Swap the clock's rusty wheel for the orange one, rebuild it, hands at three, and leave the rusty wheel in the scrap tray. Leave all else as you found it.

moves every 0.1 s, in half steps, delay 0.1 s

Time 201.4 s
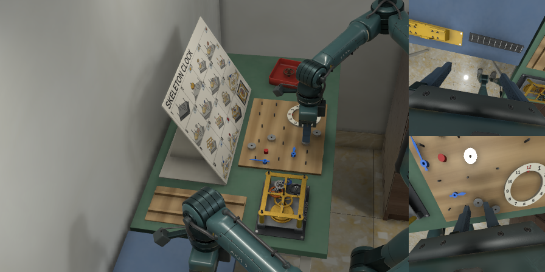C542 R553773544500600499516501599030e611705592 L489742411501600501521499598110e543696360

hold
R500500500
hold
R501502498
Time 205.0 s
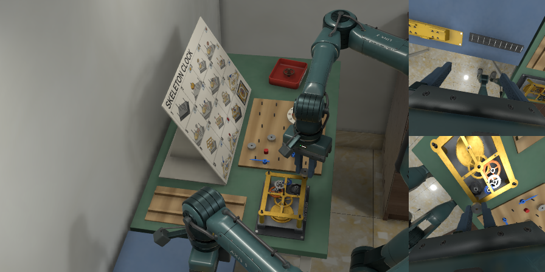C542 R547763500500600500413500550022e574701570 L489742411501600501521499598110e543697360

hold
hold
R499500502500498500500
R499502502500494500500
R502506501
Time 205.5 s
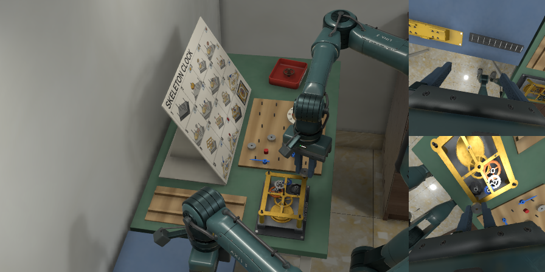C542 R547763500500600500413500549022e574701570 L489742411501600501521499598110e543697360

R502508501
R500510500499500502500
R500510500
R500508500
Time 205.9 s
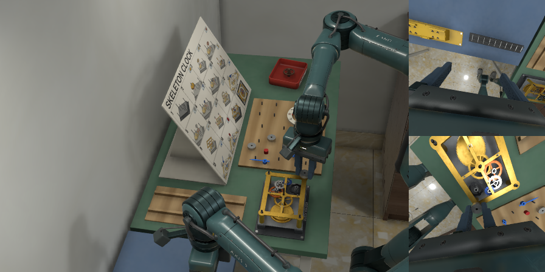C542 R547765500500600500412500548022e574702570 L489742411501600501521499598110e543697360

R500508500
hold
hold
R500500500
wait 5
R500502500500550500500
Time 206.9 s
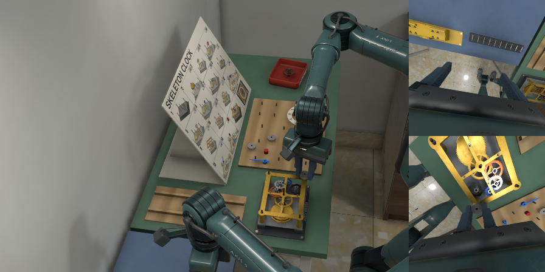C542 R547765500500600500412500548022e575702570 L489742411501600501521499598110e543697360

R500502500500600500500
R500502500500620500500
R500502500500622500500
R500502500500624500500e498500499
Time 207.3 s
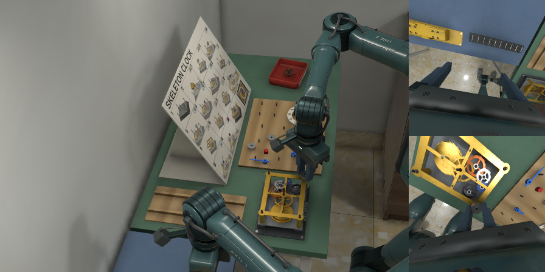C542 R547765500500600500451500587022e575703570 L489742411501600501521499598110e543697360

R500504500500622500500
R497502501500622500500
R499502502500622500500
R499502502502622501500
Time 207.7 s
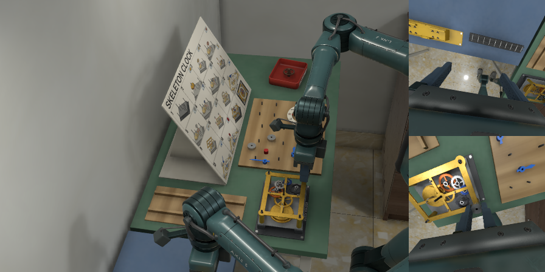C542 R547765500500600500549500587022e575704570 L489742411501600501521499598110e543697360

R499502502502624501500e498498499
R499502502502624501500
R499502502502622501500
R499502502500622500500
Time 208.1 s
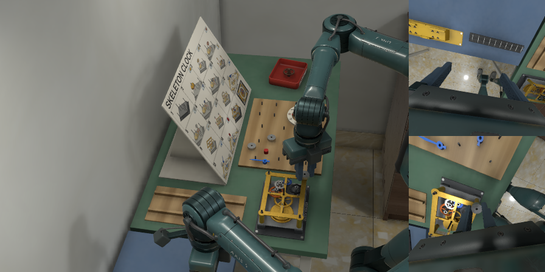C542 R547765500500600500599500516022e574704570 L489742411501600501521499598110e543697360

R499502502500622500500
R499504502503622499500
R501504503503622499500e501500503
R501502503502622501500
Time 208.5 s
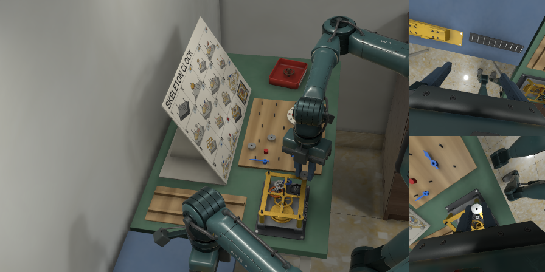C542 R547765500500600500574500433022e574706570 L489742411501600501521499598110e543697360

R501502503502622501500
R501502503500622500500
R501502503502624501500
R501502503502624501500e500498500
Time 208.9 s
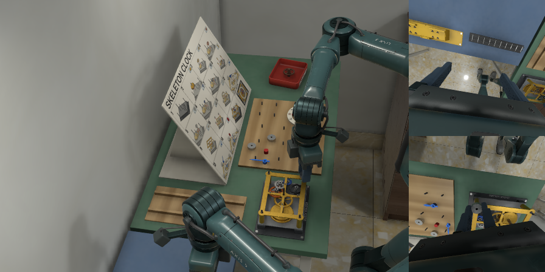C542 R546765500500600499505499400022e575706570 L489742411501600501521499598110e543697360

R501502503500622500500
R502502501501620498500
R502502501503622499500
R502502501502622501500
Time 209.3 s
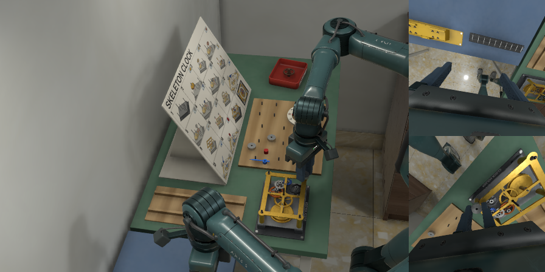C542 R547765500500600499425500434022e575707571 L489742411501600501521499598110e543697360

R502502501500614500500
R502502501500572500500
R500502500500528500500
hold
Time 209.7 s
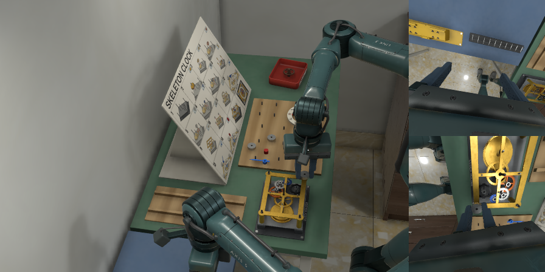C542 R547765500500600500400500505022e575709571 L489742411501600501521499598110e543697360

hold
R500502500500468500510e498490499
R500500500500434500507
R500500500501404498500
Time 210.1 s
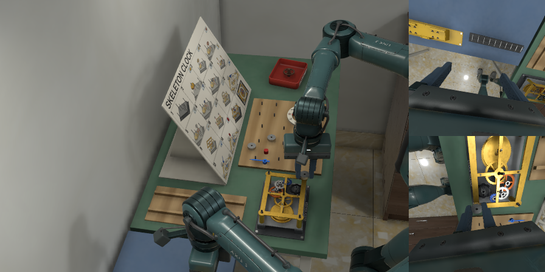C542 R547765500500600500400500498022e575708571 L489742411501600501521499598110e543697360

R498500499500386500500
R498500499500378500500
R500500500498378499500
R500500500498378499500e500492500
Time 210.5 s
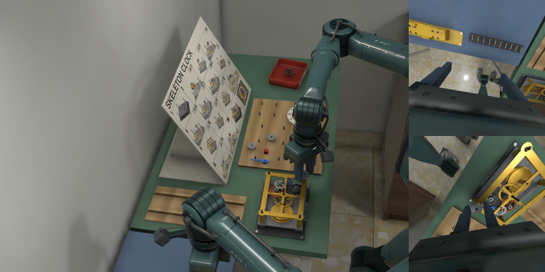C542 R546766500500600500431500428029e575707570 L489742411501600501521499598110e543697360

R500500500500378500500
R500498500500378500500
R500500500500378500500
R500500500498378499500
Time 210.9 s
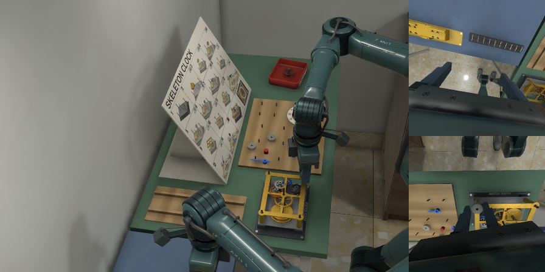C542 R547765500500600500524500403029e574706570 L489742411501600501521499598110e543697360

R500500500498376499500e500492500
R500500500500378500500
R500500500500378500500
R500500500498378499500
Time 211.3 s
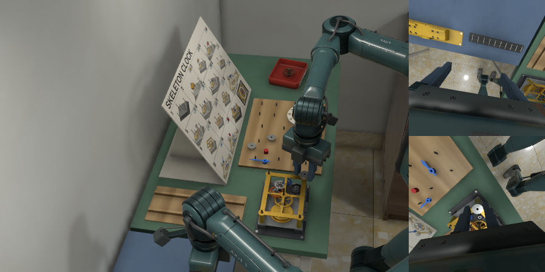C542 R546765500500600500586500449029e574705570 L489742411501600501521499598110e543697360

R500500500498378499500
R500500500500380500500e501492503
R500500500500378500500
R500500500500378500500
